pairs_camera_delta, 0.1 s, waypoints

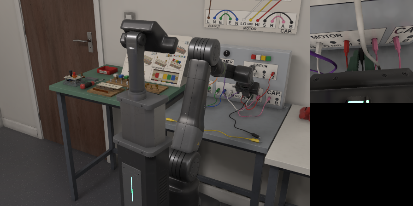R 497 -39 1661, 37 42 83, 86 18 -47, 12. Base. Camera 671, -2 -92 -38

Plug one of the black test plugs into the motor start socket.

position x=+0 y=-1 z=+2 grip=-12 | base forward=+0 left=+0 turn_left=+0.0
